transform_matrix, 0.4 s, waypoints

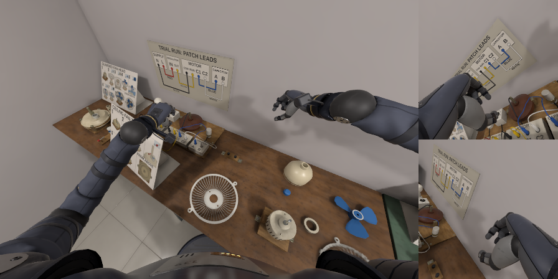R 540 -250 376, 29 26 -92, 95 0 30, 14, tips 15 26 124, 15 67 125, 6 43 74, -10 40 66, -21 40 59. L 595 167 301, 56 -5 -83, -78 31 -55, 15, tips 16 -26 124, 15 -68 125, 6 -43 74, -10 -40 66, -21 -39 59. Base. Head 0 50. Camera 127 1 711, 64 0 -77, 0 -100 0
right matrix: -0.084 0.952 0.293 0.540 0.966 0.005 0.260 -0.250 0.247 0.305 -0.920 0.376; gripper: 0.014; thumb: 0.015 0.026 0.124; index: 0.015 0.067 0.125; middle: 0.006 0.043 0.074; ring: -0.010 0.040 0.066; little: -0.021 0.040 0.059
left matrix: -0.282 -0.779 0.561 0.595 -0.951 0.305 -0.054 0.167 -0.129 -0.548 -0.826 0.301; gripper: 0.015; thumb: 0.016 -0.026 0.124; index: 0.015 -0.068 0.125; middle: 0.006 -0.043 0.074; ring: -0.010 -0.040 0.066; little: -0.021 -0.039 0.059
base: 0.000 0.000 0.000
head: 0.001 0.871

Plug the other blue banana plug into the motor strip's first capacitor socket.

right matrix: -0.083 0.952 0.293 0.539 0.966 0.004 0.260 -0.251 0.246 0.305 -0.920 0.376; thumb: 0.015 0.025 0.124; middle: 0.006 0.043 0.073; little: -0.021 0.039 0.059
left matrix: -0.195 -0.908 0.372 0.556 -0.971 0.126 -0.202 0.224 0.137 -0.401 -0.906 0.353; thumb: 0.016 -0.025 0.124; index: 0.015 -0.067 0.125; middle: 0.006 -0.043 0.075; ring: -0.010 -0.041 0.066; little: -0.021 -0.039 0.058
head: 0.001 0.870
